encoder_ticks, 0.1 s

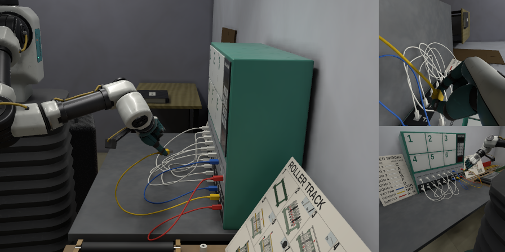R joints 2 56 110 97 -66 -105, 450 -312 996, 63 16 -76, -24 97 1, 5, tips 16 33 125, 16 60 126, 7 45 63, -10 43 56, -22 42 51. Torso joints 432. Base. Camera 311 -1362 1386, 20 94 -28, 98 -20 2
2071,2688,3298,3157,1298,849,5,16,33,125,16,60,126,7,45,63,-10,43,56,-22,42,51,432,0,0,2048

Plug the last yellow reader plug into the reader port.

2108,2644,3260,3067,1315,919,0,17,47,120,17,48,123,7,45,63,-10,42,56,-21,41,51,432,0,0,2048
